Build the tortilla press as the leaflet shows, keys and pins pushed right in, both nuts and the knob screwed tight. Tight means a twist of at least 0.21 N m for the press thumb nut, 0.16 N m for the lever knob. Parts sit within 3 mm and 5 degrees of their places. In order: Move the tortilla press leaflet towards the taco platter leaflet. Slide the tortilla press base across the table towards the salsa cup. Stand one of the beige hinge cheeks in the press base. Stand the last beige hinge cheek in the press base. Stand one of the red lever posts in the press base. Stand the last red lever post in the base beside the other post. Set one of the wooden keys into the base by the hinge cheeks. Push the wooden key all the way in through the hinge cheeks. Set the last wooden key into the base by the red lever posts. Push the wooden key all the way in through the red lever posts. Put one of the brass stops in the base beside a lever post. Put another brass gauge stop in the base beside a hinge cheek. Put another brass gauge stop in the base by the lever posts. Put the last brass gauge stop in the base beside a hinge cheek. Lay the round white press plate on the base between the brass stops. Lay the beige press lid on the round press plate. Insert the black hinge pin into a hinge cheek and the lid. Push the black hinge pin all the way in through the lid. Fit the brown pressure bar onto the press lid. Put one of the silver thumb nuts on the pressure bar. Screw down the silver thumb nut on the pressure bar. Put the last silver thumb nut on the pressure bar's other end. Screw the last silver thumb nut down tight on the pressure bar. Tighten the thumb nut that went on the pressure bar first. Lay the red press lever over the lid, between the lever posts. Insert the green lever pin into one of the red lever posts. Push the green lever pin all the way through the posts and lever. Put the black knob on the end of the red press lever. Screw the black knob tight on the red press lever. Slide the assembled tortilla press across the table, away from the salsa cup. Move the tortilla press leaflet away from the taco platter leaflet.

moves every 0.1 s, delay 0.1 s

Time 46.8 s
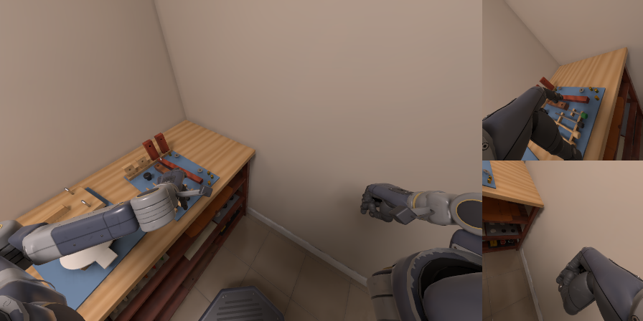C546 R593612307500600499489501599000t521544580i517548624m506544575r490540566l478538559e601620234 L453619327494597523526524407096t515512623i523396625m506394625r490460566l478461560e387587268

hold
hold
hold
hold
L490498505499498500500t500496501i500502500m500502500
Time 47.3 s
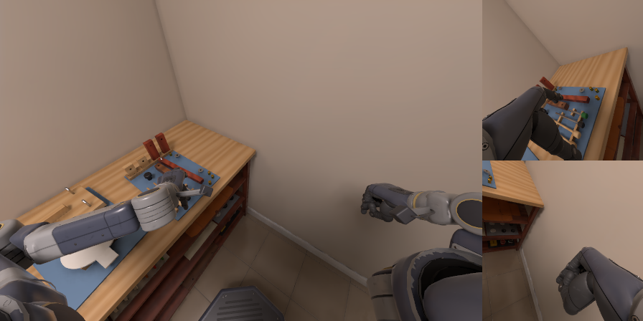C546 R594612307500600499489501599000t521544580i517548624m506544575r490540566l478538559e602620234 L453619327494597523526524407096t515512623i523396625m506394625r490460566l478461560e388587269

L477496510499495499500t500484502i500510501m500510500
L464495517498491498500t499483501i500511500m500512500
L456496523497489498500t499486500m500512500e488493482
L451498527497488498500t500489500i501508499m500512500e490492484
L450500528497488498500t500485500i501511500m500512500e493495488
